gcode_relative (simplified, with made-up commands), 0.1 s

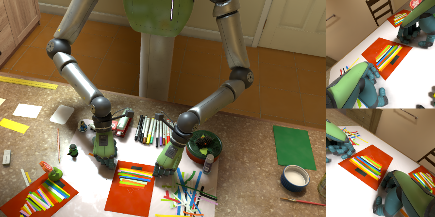R 556 -42 747, -9 19 -98, 98 17 -6, 18, tips 17 23 106, 17 69 107, 6 43 74, -10 40 66, -22 39 59. L 547 133 747, -11 -11 -99, -95 30 8, 17, tips 17 -24 106, 17 -70 107, 6 -44 75, -10 -40 66, -21 -39 60. Camera 1286 199 1806, -70 -8 -71, -18 98 8

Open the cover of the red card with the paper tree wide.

T1 G91 G1 X0.7 Y2.4 Z0.6 A0.0 B0.0 C0.0 S19.5
T2 G91 G1 X0.0 Y-0.9 Z0.1 A0.0 B0.0 C0.0 S18.1
